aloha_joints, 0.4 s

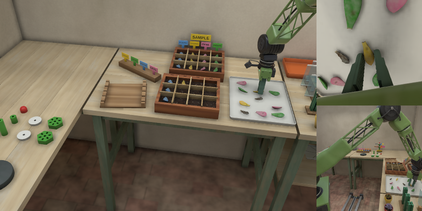R joints 13 49 98 5 39 -68, 853 -171 4, -10 7 -99, 78 -62 -12, 22. Torso joints 622. Base. Camera -31 787 831, 72 -35 -60, -43 -90 1
[0.227, 0.849, 1.716, 0.080, 0.689, -1.192, 0.21, 0.622, 0.000, 0.000, 0.000]

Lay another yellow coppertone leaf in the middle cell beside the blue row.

[0.228, 0.851, 1.716, 0.081, 0.687, -1.193, 0.18, 0.622, 0.000, 0.000, 0.000]
